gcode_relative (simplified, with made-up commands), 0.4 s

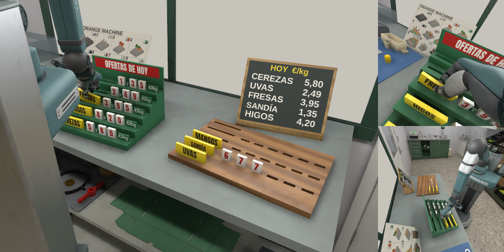R 591 46 110, 20 32 -93, 92 -40 6, 0, tips 16 38 124, 16 58 126, 7 44 66. Base. Camera -441 -326 567, 87 -1 -49, 0 -100 2

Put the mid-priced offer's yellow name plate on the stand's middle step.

G91 G1 X2.1 Y0.9 Z-5.3 A-0.3 B-3.8 C0.0 S0.0
